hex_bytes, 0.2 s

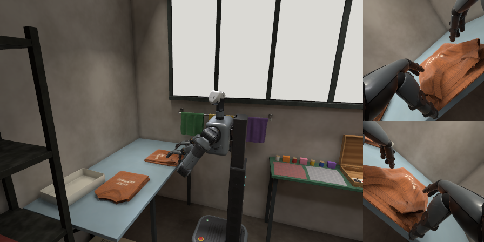R -9 808 1882, -37 92 10, -90 -38 22, 96, tips 17 -12 122, 29 106 123, 6 106 125, -18 106 121. L -74 820 1714, -35 92 15, 82 38 -42, 96, tips 17 12 122, 29 -106 124, 6 -106 125, -18 -106 122. Base. Camera 1680, 0 26 97, 100 1 0

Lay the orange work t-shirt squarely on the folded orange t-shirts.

8127588597A181980B00080C82180D8037ED80B8007DE80B7FC7DF8038038BF87188C82D7B30007FE7F180E80080280180082380B7FE816801800800800
